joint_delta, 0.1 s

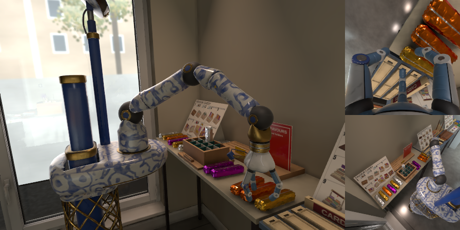R joints 35 56 -37 77 36 58 -85, 367 -468 65, 1 1 -100, 100 10 1, 63, tips 0 -40 147, 34 20 147, -34 20 147. Torso joints 540. Base. Camera -108 -944 449, 36 92 -18, 93 -38 -5

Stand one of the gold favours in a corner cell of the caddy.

R501510504495503493502499t500500500i500500500m500500500 B500500500
